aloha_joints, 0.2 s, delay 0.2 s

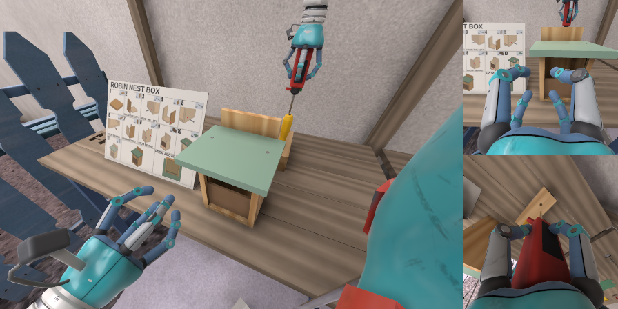R joints 48 94 -57 86 -80 80 -19, 402 -583 1143, -1 2 -100, -92 -40 0, 35, tips 0 -25 122, 26 0 122, 0 24 122, -23 0 122. L joints 20 25 -70 98 -114 -11 -83, 337 -71 1019, 43 -90 0, -63 -31 71, 46, tips 0 30 123, 30 0 123, 0 -29 123, -29 0 123. Torso joints 643. Base. Head -42 38. Camera 140 -58 1250, 59 -53 -62, -67 -74 0
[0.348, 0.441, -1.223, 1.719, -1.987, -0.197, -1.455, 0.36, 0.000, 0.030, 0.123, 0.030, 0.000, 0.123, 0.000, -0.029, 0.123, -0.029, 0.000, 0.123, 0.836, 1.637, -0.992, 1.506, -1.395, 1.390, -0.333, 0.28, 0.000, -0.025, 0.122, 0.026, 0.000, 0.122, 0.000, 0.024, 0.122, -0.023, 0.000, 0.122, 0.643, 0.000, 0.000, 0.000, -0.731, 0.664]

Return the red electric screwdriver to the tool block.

[0.350, 0.442, -1.226, 1.717, -1.988, -0.200, -1.452, 0.36, 0.000, 0.030, 0.123, 0.030, 0.000, 0.123, 0.000, -0.030, 0.123, -0.030, 0.000, 0.123, 0.774, 1.593, -1.017, 1.494, -1.430, 1.299, -0.329, 0.16, 0.000, 0.013, 0.092, -0.023, 0.000, 0.073, 0.000, -0.024, 0.073, 0.024, 0.000, 0.073, 0.643, 0.000, 0.000, 0.000, -0.730, 0.664]
